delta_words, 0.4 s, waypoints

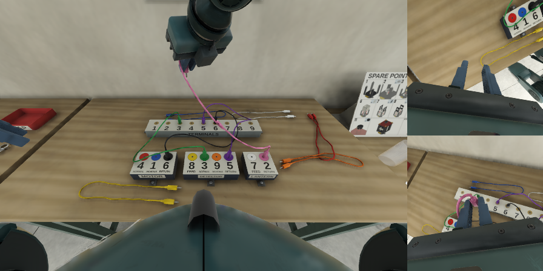R -42 122 366, -36 70 61, 87 2 50, 13. L -419 221 212, 22 94 25, 75 0 -66, 30. Base. Head 0 46. Camera 432, 0 72 70, 100 0 0

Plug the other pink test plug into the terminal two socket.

R left 91 down 97 away 72 close 13 L right 0 B500500500 E501500
